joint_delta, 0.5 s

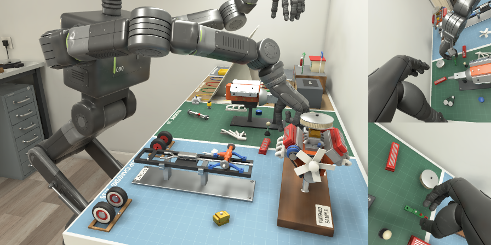R joints 111 3 -114 62 -95 55 -123, 658 27 829, -10 -2 -99, 99 14 -10, 20, tips 15 29 124, 24 65 125, 6 65 125, -10 40 66, -22 39 60. L joints 110 45 -54 76 98 -98 -14, 548 254 1115, 0 0 -100, -62 78 0, 96, tips 15 12 123, 21 -106 124, 4 -106 125, -13 -107 122, -28 -104 102. Torso joints 177. Base. Camera 837 -805 1181, -49 78 -38, 85 52 -2

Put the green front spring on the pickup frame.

R475494491494482475512499t500500500i500500500m500500500r500500500l500500500 B500500500
